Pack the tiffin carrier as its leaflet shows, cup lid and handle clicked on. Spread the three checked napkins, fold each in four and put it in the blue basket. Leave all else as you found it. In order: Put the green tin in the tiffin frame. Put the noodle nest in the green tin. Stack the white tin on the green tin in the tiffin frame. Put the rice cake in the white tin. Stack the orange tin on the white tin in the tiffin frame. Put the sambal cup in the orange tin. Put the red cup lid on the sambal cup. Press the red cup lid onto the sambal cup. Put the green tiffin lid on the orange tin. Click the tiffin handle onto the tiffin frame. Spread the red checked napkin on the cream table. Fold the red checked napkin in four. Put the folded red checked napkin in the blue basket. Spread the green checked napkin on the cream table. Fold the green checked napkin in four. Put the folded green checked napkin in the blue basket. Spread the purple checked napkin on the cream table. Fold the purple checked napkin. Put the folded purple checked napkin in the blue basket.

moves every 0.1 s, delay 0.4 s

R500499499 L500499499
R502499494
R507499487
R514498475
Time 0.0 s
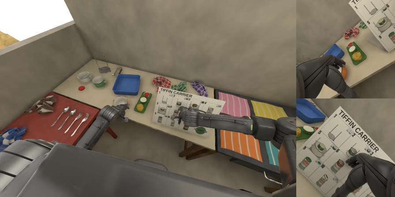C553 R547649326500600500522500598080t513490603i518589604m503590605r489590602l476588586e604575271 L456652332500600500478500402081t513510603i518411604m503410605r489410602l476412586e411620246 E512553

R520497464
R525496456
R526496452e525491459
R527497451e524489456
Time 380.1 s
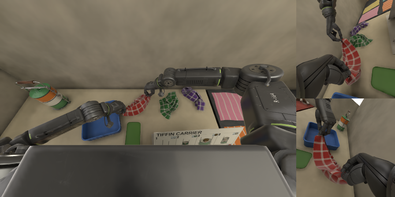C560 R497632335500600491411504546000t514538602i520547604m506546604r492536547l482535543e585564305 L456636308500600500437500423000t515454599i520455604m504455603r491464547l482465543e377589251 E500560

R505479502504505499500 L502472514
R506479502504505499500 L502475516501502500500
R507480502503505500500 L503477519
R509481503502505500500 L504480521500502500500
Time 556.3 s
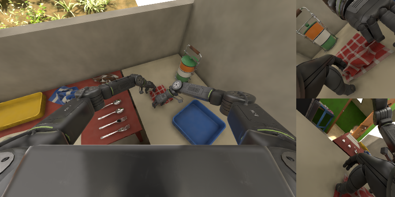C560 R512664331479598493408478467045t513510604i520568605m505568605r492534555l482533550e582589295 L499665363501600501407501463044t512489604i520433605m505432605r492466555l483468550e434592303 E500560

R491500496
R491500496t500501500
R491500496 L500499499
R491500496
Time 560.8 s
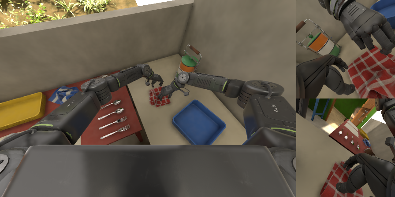C560 R523652339500600500402500482039t513513604i520566605m505565605r492534555l482533550e590576297 L510651366500600500404500472040t512487604i520434605m505434605r492466555l483468550e441586307 E500560

R476505497t500501500i500498500m500499500r500499500l500499500 L486508493500504500500t501492499i500505499m500505499r500500499l500499500
R477506497t500509498i500495499m500495498r500500499l500500499 L489510494500503500500t500503500i500499500m500499500r500500501l500500501
R481509497500499501500t499497500i500502500m500502500r500500501l500500501 L492512496i500499500
R487514497t500497501 L496515497500501500500m500498501
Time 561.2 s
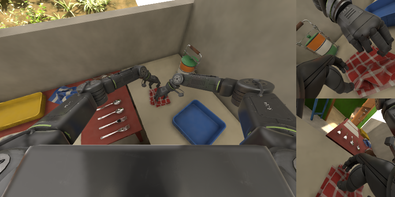C560 R514654338500600500402500482029t513518604i520561605m505561605r492534555l482533550e585577300 L505654364500600500403500477029t513480604i520439605m505439605r492466555l482467549e437587306 E500560

R493518498t500495501m500503501 L499516498
R497521498 L500516499
R499519499e490509500 L500514499
R500515499e492507500 L499511498
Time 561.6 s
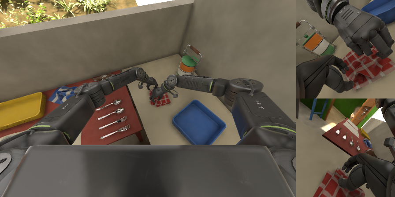C560 R508656338500600500402499481024t513522603i520558605m505559604r492534555l482533550e580580301 L502657363500600500402500480031t513482604i520439605m505439605r492466555l482467550e436589305 E500560

R500508499 L500506498
R500504499
hold
hold
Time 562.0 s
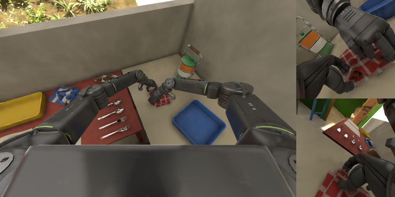C560 R507663337499600499402499481029t513518604i519560605m505561605r492534555l482533550e577583301 L502663363500600500402500480032t513483604i520438605m505438605r492466556l482467550e440591304 E500560

hold
Rt500502500i500498500m500498500 Lt500498501i500502501m500503500
Rt500503500i500499500m500499500 Lt500498500i500501500m500502499
Rt500508499i500497500m500497499r500500499l500500498 Lt500492499i500504499m500504499r499500499l500500499
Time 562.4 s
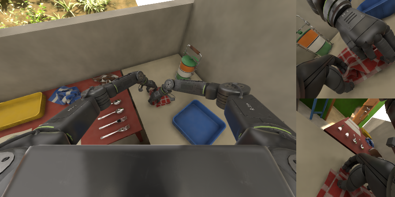C560 R507665337499600500402499481029t513518604i519560605m505561605r492534555l482533550e577584301 L502664363500600500402500480032t513483604i520438605m505439605r492466556l482467550e440592304 E500560

Rt500501500i500501500m500500501r500499500l501500500 Lt500499500i500502500m500501500r499500500l500501500
Rt500505499i500498500m500497500r500500499l500500499 Lt500495499i500504499m500503499r500500499l500500499
Rt500497501i500500501m500500501r500500501l500500501 Lt500501501i500500501m500500501r500500501l500500501
Rt500500501i500499501m500497500 Lt500497500i500501500m500501500r501500500l500499500
Rt500499500i501500500m500499500 Lt500501501r500500501
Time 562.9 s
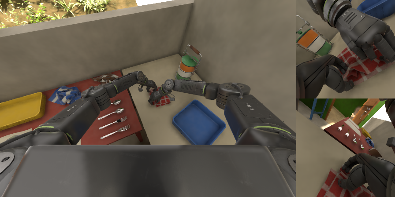C560 R507665337499600500402499481023t513523604i519559605m505559605r492534555l482533550e577584301 L502664363500600500402500480025t513479604i520441605m505442605r491466555l482468550e440592304 E500560

Rt501508499i500496499m500495499r500500499l500500499 Lt500498500i500502500m500502500
Rt501513496i500493498m500493497r500500497l501500498 Lt500493498i500505499m500504499r500500498l500500499
Rt501515496i499493498m500493497 Lt500498500i500501500m500500501r500500499l500501500
Rt499495501i500500501m500502501r500500501l500500501 Lt500494498i500503499m500502499
Rt499493502i500501501m500501502 Lt500502501i500501501m500501501r500500501
Rt499495502i500502501m500502502 Lt499500500i500501500m500501500
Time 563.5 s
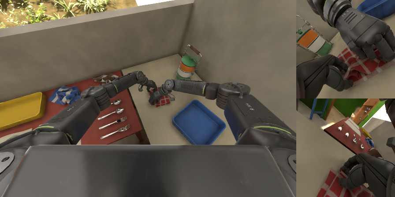C560 R507665337499600500402499481013t513528603i520555605m505553604r492534555l482533549e577584301 L502664363500600500402500480019t513476604i520444605m505444605r492466555l482467550e440592304 E500560

Rt501506499i500498499m500497499r500500499l500500499 Lt500495499i499502499m500503499r500500499l501499499
Rt501513496i499494498m500494497r500500497l501500498 Lt501487496i499506498m500507497r500500497l501500498
Rt501513495i499494498m499494497 Lt501487496i499506498
Rt501509497r500500498l501500498 Lr500500498l501500498
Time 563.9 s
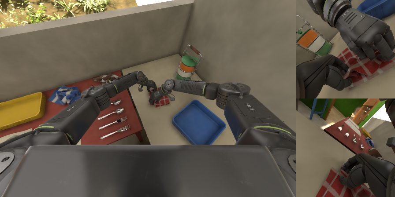C560 R507665337499600500402499481013t512527604i520554605m505553605r492534555l482533550e577584301 L502664363500600500402500480015t513474604i520446605m505446605r492466555l482468550e440592304 E500560

Ri500496499r500500498l501500498 Lm500503500r500500498l501500498
Rm500496499r500500498 Li500503500r500500498
Rr500500498l500500498 Li500504499r500500498l500500498
Rr500500498l500500498 Lt501495498m499503499r500500498l500500498
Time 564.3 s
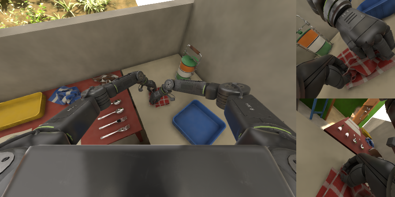C560 R507665337499600500402499481003t513535602i519551604m505550603r492534552l483533548e577584301 L502664363500600500402500480001t513464601i519450604m505451603r492466552l483467547e440592304 E500560

Rt501508497i499495499m500495499r500500498 Lt501494498i499505499m499504499r500500498
Rr500500498l500501498 Lr500499498l500499498
hold
Rt501509497m500495498r499501499 Lt501492497m500504498
Rl500501499 Li500505498r499499499l500499499
Ri500495499
Rr500501499
Rt501510496 Lr500499499l500499500
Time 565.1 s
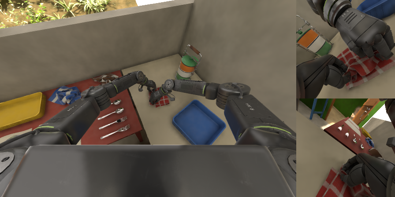C560 R507665337499600500402499481002t513534603i519550605m505549604r491534548l482534543e577584301 L502664363500600500402500480000t513465602i519452604m505453604r492465548l482466543e440592304 E500560

R500496499i499495498m500494498r500501499 L500496499
R502490499r500501499 L502490499
R505481500 L504482499e495490506
R507472500i499495498 L507473499
R510467500500499500500t501511496 L510467500500499500500
R513465501 L512464502500498500500
R515465502500498500500 L514464502500498500500
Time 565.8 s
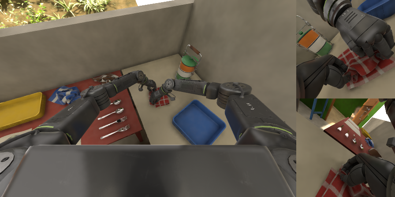C560 R508662338499600500402499481002t513534603i519549605m506548605r492536547l482535543e578582301 L502661363500600500402500480000t513465602i520452604m505453604r492464547l482465543e439590304 E500560

R517465504500497500500 L516465503500497499500
R518466504500497500500m499494497e514481499 L517465503500497499500
R519467505500497500500 L517466503500497500500
R517466504500497500500 L514465503500497500500
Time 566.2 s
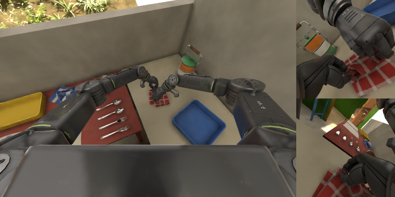C560 R512651338499600500402499480002t513534603i519549604m506548605r492536547l482535543e584576301 L506651364500600500402500478000t513465602i520452604m505453604r492464547l482465543e437585307 E500560

R514466503499497499500 L509464501500497500500
R509464501499497499500 L503464500500497500500e494480507
R503463500500497499500 L498462499500497499500
R499462499500497500500 L495462498500497499500
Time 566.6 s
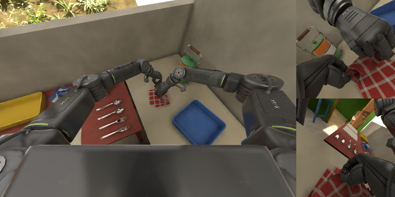C560 R518640340499600500403499477002t513534603i519549604m505548605r492536547l482535543e590570300 L512639366500600500403500475000t513465602i520452604m505453604r492464547l482465543e438580310 E500560

R497461499500496500500 L494462497500497500500
R496461498500496500500e500482504 L494462497500497500500
R496461498500496500500e499482504 L493462497500497500500
R495461498500497500500e499481504 L492462496499497500500
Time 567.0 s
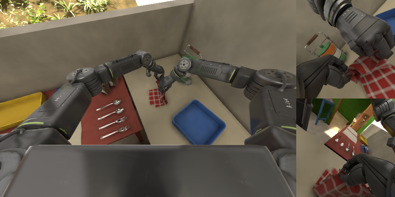C560 R520628341500600500404500474002t513534603i519549604m505548605r492536547l482535543e593564299 L512627366501600500404501471000t513465602i520452604m505453604r492464547l482465543e434574312 E500560

R493462497e498482504 L490463496
R490463496500498500500 L488463495500498500500
R488463495 L487463495500498500500
R487463495500498500500 L486463494500498500500
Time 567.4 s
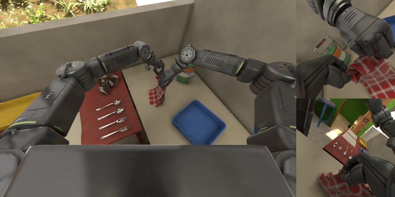C560 R519615340499600500405499469002t513534603i519549604m505548605r492536547l482535543e593558300 L510615365501600500405501468000t513465602i520452604m505453604r492464547l482465543e429567313 E500560

R488463494499498500500 L486464494e487480500
R489466495 L488467494500499500500
R491472496500499500500 L490472496500499500500
R493480497500499500500 L493481497
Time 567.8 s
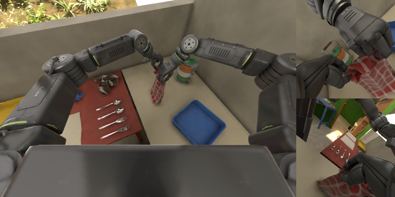C560 R516603339499600500405500467002t513534603i519549604m505548605r492536547l482535543e593552301 L507602364501600500406501466000t513465602i520452604m505453604r492464547l482465543e424561313 E500560

hold
hold
hold
L500499498
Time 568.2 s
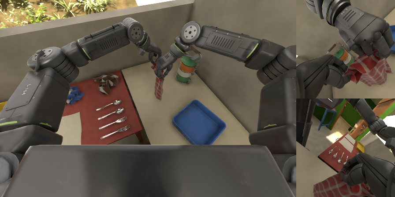C560 R513593338499600500406499466002t514534603i519549604m505548605r492536547l482535543e591548302 L503593363500600500407501464000t513465602i520452604m505453604r492464547l482465543e420556313 E500560

hold
hold
hold
hold
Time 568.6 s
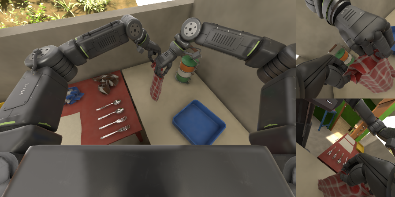C560 R512592338499600500406499466002t514534603i519549604m505548605r492536547l482535543e591548302 L503592363500600500407500464000t513465602i520452604m505453604r492464547l482465543e420556313 E500560

hold
hold
hold
hold
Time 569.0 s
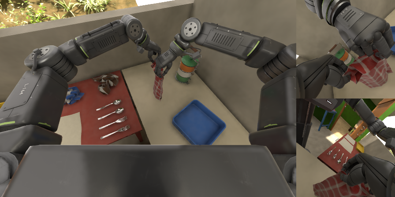C560 R512592338499600500406499466002t514534603i519549604m505548605r492536547l482535543e591548302 L503592363500600500407500464000t513465602i520452604m505453604r492464547l482465543e420556313 E500560

hold
hold
hold
hold
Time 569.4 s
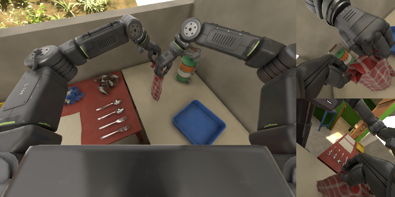C560 R512592338499600500406499466002t514534603i519549604m505548605r492536547l482535543e591548302 L503592363500600500407500464000t513465602i520452604m505453604r492464547l482465543e420556313 E500560

hold
hold
hold
hold
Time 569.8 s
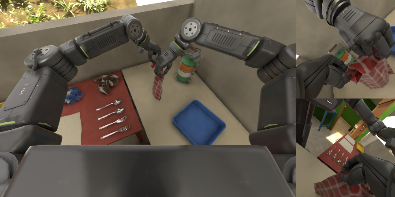C560 R512592338499600500406499466002t514534603i519549604m505548605r492536547l482535543e591548302 L503592363500600500407500464000t513465602i520452604m505453604r492464547l482465543e420556313 E500560

hold
hold
hold
hold
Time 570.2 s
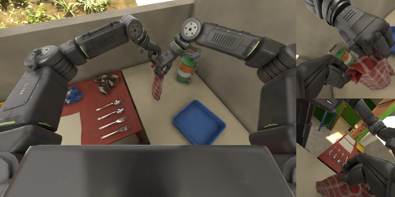C560 R512592338499600500406499466002t514534603i519549604m505548605r492536547l482535543e591548302 L503592363500600500407500464000t513465602i520452604m505453604r492464547l482465543e420556313 E500560

hold
R495499496 L494499497
R489500494 L488500494500499500500
R481500491 L480500490
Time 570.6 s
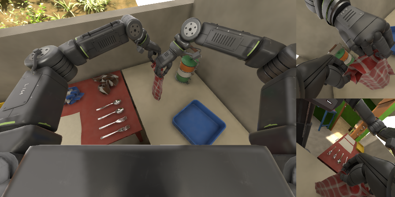C560 R512592338499600500406499466002t514534603i519549604m505548605r492536547l482535543e591548302 L503592363500600500407500464000t513465602i520452604m505453604r492464547l482465543e420556313 E500560

R474501488e487497508 L474501487
R470501486500499500500 L470501486
R469501486 L468501486
R469501486 L468501486
R469501486 L469501486499499500500
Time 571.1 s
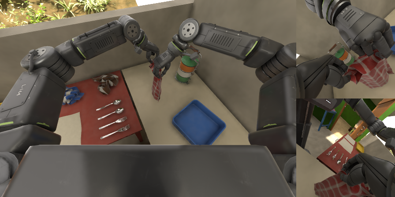C560 R508592337499600500406499466002t514534603i519549604m505548605r492536547l482535543e588548304 L499592361500600500407500464000t513465602i520452604m505453604r492464547l482465543e414556311 E500560

R469502485 L469501485e473500484
R470502485501499501500 L469501485e473497483
R470502485 L469501485e475498483
R470501486 L470501486
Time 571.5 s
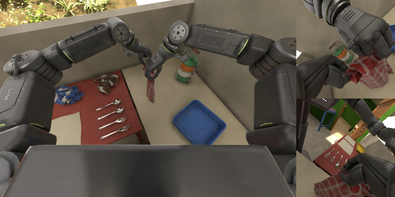C560 R499592332500600500406499465002t514534603i519549604m505548605r492536547l482535543e583546307 L489592357501600500407501463000t513465602i520452604m505453604r492464547l482465543e405557306 E500560

R475500488 L475501488
R481500490 L480500490500499501500
R489500493 L488500494
R495500496
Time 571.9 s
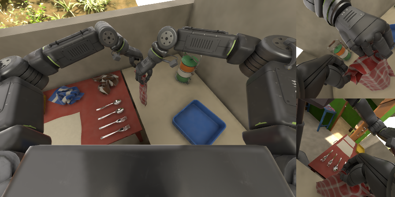C560 R488593328499600500407499464002t514534603i519549604m505548605r492536547l482535543e576547310 L478593352501600500407501463000t513465602i520452604m505453604r492464547l482465543e396557300 E500560

hold
hold
hold
L501499498
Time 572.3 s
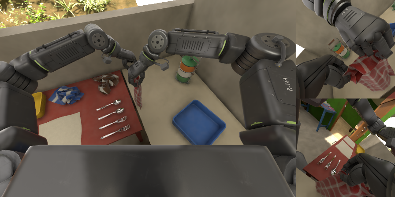C560 R482594325499600500407499464002t514534603i519549604m505548605r492536547l482535543e573546312 L472593350500600500408500462000t513465602i520452604m505453604r492464547l482465543e392557297 E500560

hold
R502499499
hold
hold
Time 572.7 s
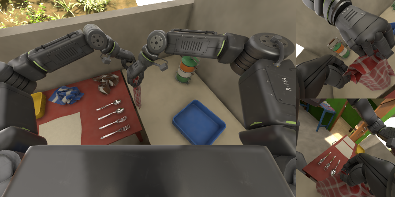C560 R482594325499600500407499464002t514534603i519549604m505548605r492536547l482535543e573547312 L472594350500600500408500462000t513465602i520452604m505453604r492464547l482465543e391557297 E500560

hold
hold
hold
hold
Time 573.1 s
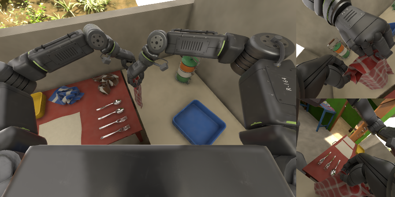C560 R482594325499600500407499464002t514534603i519549604m505548605r492536547l482535543e573547312 L472593349500600500408500462000t513465602i520452604m505453604r492464547l482465543e391557297 E500560

hold
R502504499 L502504499
R503509499 L503509500500501499500
R504516500499499499500e500506500 L504515501
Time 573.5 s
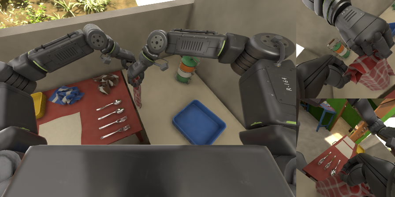C560 R482594325499600500407499464002t514534603i519549604m505548605r492536547l482535543e573547312 L472593349500600500408500462000t513465602i520452604m505453604r492464547l482465543e391557297 E500560

R505520500 L505520502
R508522502 L508522503
R511522503500500500500 L511522504501500500500
R515521505 L515521504
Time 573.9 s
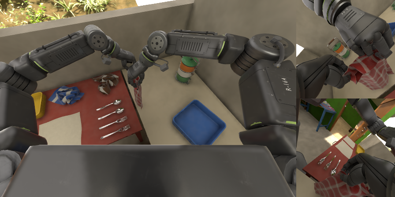C560 R482595325499600500407499464002t514534603i519549604m505548605r492536547l482535543e573548312 L472595350500600500407500462000t513465602i520452604m505453604r492464547l482465543e392558297 E500560

R517519506 L518519505
R519517507 L519518506
R519517506 L520517507
R520516506 L519516507
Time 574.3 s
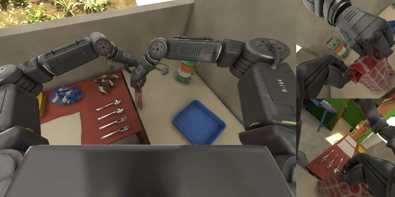C560 R485603326500600499407499463002t514534603i519549604m505548605r492536547l482535543e575551311 L475602351501600500407501463000t513465602i520452604m505453604r492464547l482465543e395562298 E500560

R520516506 L519516507
R520516507 L520515507e520505511
R520515507 L520515507
R520515507 L520515507
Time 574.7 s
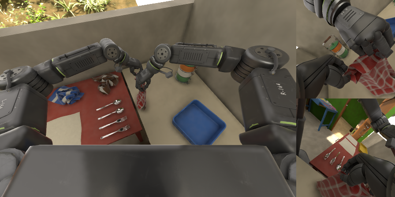C560 R491609329499600499407499463002t514534603i519549604m505548605r492536547l482535543e579555309 L481609354501600500407501463000t513465602i520452604m505453604r492464547l482465543e400565302 E500560

R520515507 L520515507
R520515507e508505495 L520515507
R520515508 L520515507
R520514508 L520515507
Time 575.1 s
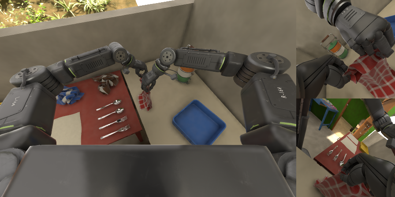C560 R497614332499600499407499463002t514534603i519549604m505548605r492536547l482535543e582558307 L487614356501600500407501463000t513465602i520452604m505453604r492464547l482465543e406567305 E500560

R520515507 L520514507
R520515507 L520514507
R520514507 L520514507
R520513507 L521514507
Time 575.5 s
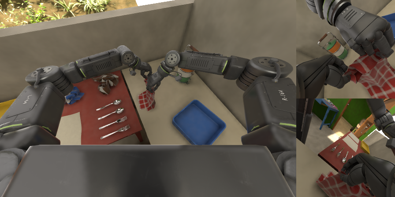C560 R504620334499600499407499463002t514534603i519549604m505548605r492536547l482535543e585560305 L494620359501600500407501463000t513465602i520452604m505453604r492464547l482465543e413570308 E500560

R521513507 L521513507
R521513508 L521513507
R521513508 L521512508
R521513508 L521512508
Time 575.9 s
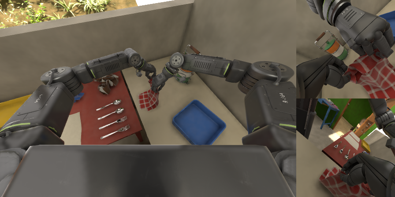C560 R512625338499600499407499463002t514534603i519549604m505548605r492536547l482535543e587563303 L502625362501600500407501463000t513465602i520452604m505453604r492464547l482465543e421573310 E500560

R521513508 L521512508
R521513507e501505498 L521513507
R521512507e501504498 L521512507
R521511508e501503498 L521511507
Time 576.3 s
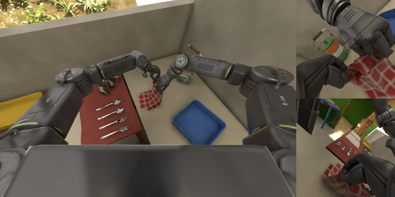C560 R518629340499600499407499463002t514534603i519549604m505548605r492536547l482535543e589566301 L508629365501600500407501463000t513465602i520452604m505453604r492464547l482465543e430575311 E500560

R521509508e500504499 L522509508
R522507508e500502500 L522507508
R522505509e500503499 L522504508
R519503507 L519502507
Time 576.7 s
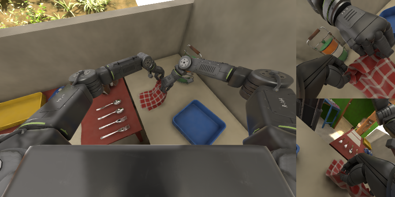C560 R525634343499600499407499463002t514534603i519549604m505548605r492536547l482535543e590567300 L515634368501600500407501463000t513465602i520452604m505453604r492464547l482465543e440577311 E500560

R515502505 L515501505
R509500503 L509500502
hold
hold
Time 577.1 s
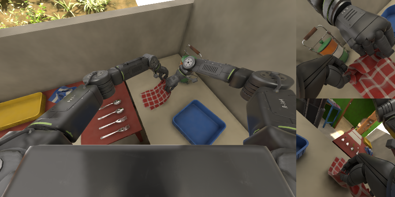C560 R533637346499600499407499463002t514534603i519549604m505548605r492536547l482535543e591568299 L523637371501600500407501463000t513465602i520452604m505453604r492464547l482465543e453577310 E500560

hold
hold
hold
hold
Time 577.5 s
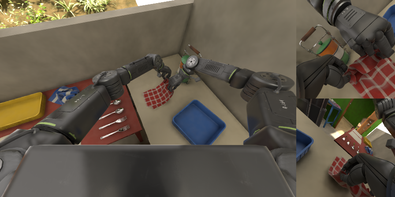C560 R536637348499600499407499463002t514534603i519549604m505548605r492536547l482535543e591568299 L526637373501600500407501463000t513465602i520452604m505453604r492464547l482465543e457577309 E500560

hold
R498499499 L498499497
R497499499
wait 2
L498498498
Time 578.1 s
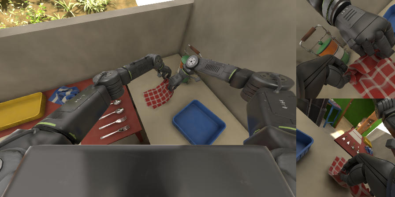C560 R536637348499600499407499463002t514534603i519549604m505548605r492536547l482535543e591568299 L526637373501600500407501463000t513465602i520452604m505453604r492464547l482465543e457577309 E500560

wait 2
R496501497 L495500497
R493503495 L492502495
R489506493 L488505492500499500500
R486508492 L484507491
